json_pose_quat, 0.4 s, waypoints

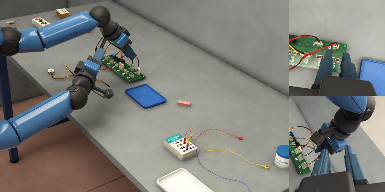R 599 36 184, 67 72 18, 16 -38 91, 28. L 775 145 107, 60 8 -80, 12 -99 0, 18. Camera 42 -1247 859, 43 74 -51, 88 -48 4
{"right": {"position": [0.599, 0.036, 0.184], "rotation": [0.138, 0.344, 0.540, 0.755], "gripper": 0.028}, "left": {"position": [0.775, 0.145, 0.107], "rotation": [0.021, -0.947, -0.059, -0.316], "gripper": 0.018}}

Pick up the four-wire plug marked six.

{"left": {"position": [0.744, 0.175, 0.118], "rotation": [0.141, -0.946, 0.102, -0.275], "gripper": 0.036}}
